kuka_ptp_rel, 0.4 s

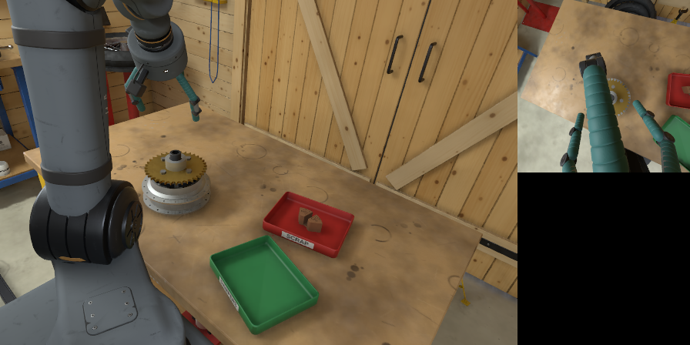R joints -69 32 0 112 -6 39 -39, 455 414 1125, 44 37 -82, 84 -50 22, 128. Torso joints 756. Camera -22 -221 1443, 67 51 -54, 65 -76 8

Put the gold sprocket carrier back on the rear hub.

END
